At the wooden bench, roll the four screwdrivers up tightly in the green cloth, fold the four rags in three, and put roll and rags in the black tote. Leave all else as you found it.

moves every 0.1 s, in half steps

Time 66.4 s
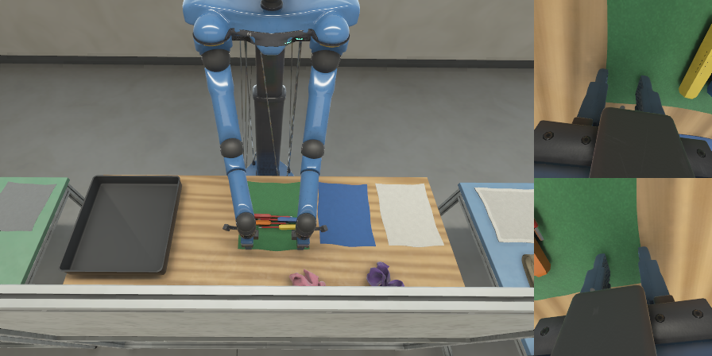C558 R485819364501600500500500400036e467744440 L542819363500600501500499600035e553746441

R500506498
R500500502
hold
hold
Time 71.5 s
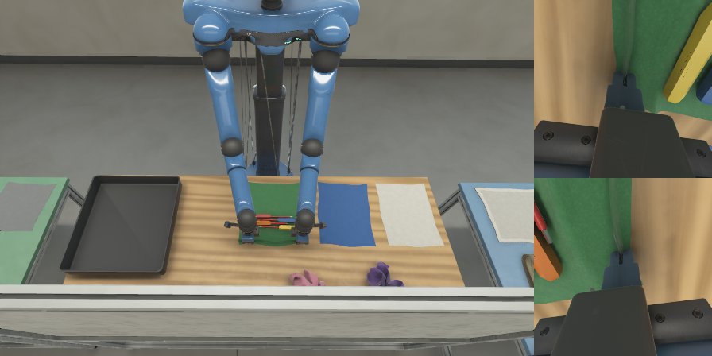C558 R485821368500600500500500400002e467748444 L542821368500600499500501600002e553750447

hold
R498508504
R498504504 L502502504
R498498506 L502496504
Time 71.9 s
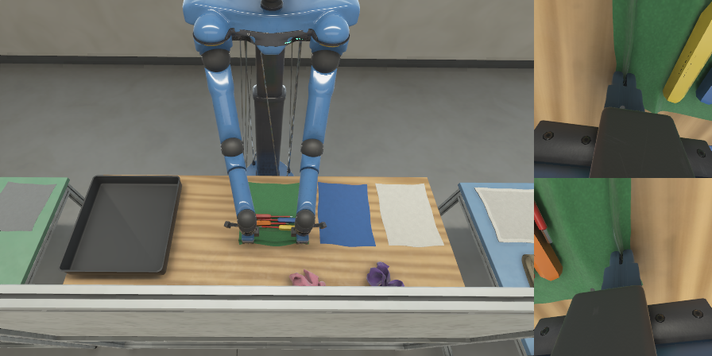C558 R485821368500600500500500400002e467748444 L542821368500600499500501600002e553750447

R496486508 L502484506502500500500
R496474510500502500500 L502474508
R498470514494502500500 L502470514496502500500
R498470518488500502500 L502470518490502500500
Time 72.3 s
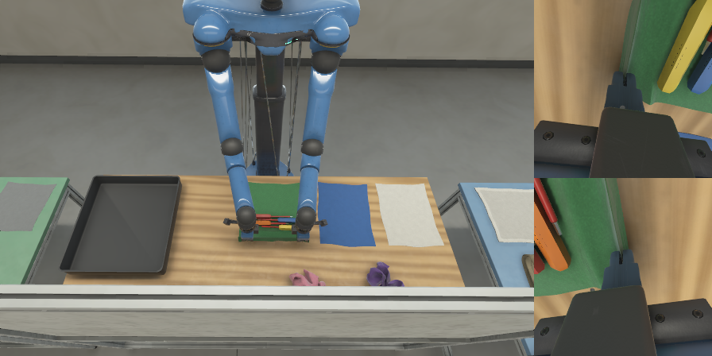C558 R485817370500600498499498400002e466751449 L543816370500600499501501600002e553753450

R498474524484500502500 L502474524486500500500
R500476528482500500500 L502476528482498500500
R500482530482500500500 L500482530480500500500
R498488532480500502500 L500486532478500498500
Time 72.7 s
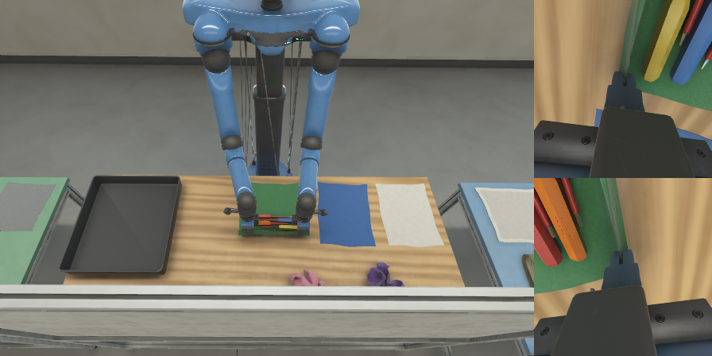C558 R485811376500599485500485401002e464760461 L543811376499599486500514599002e555760463

R498492532478500502500 L502492532478500498500
R498494532478500500500 L502494532480500500500
R500496530480500500500 L502496530480500500500
R500500528482500500500 L502500528482500500500
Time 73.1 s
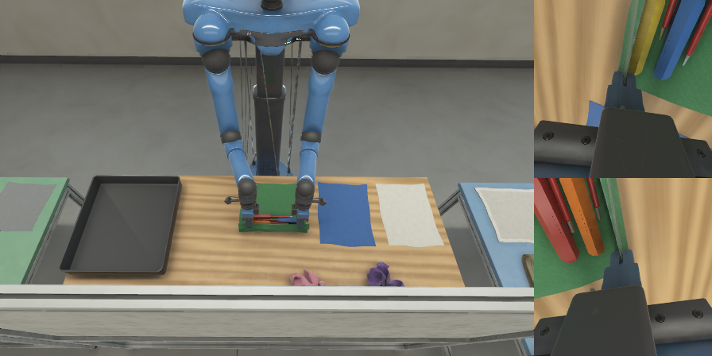C558 R485810383500595470500470405002e461766476 L543809382500595470501530595002e556766478

R500504526482500500500 L502504528482500500500
R498506526484500502500 L500506526482500500500
R498508524484500502500 L500508524484500500500
R500506522484500500500 L502508522484498500500
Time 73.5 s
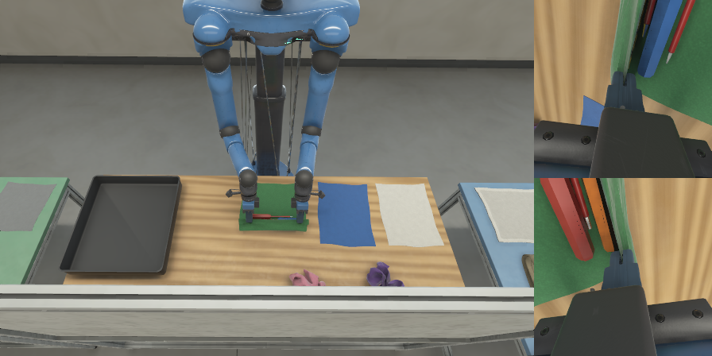C558 R485811388500591458500458409002e458769487 L543810388499591458501542591002e558769490

R500506520484502500500 L502506520484498500500
R500506520486500500500 L502504518486500498500
R498504518488500500500 L500504518488500498500
R498504516488500500500 L500504516488500500500
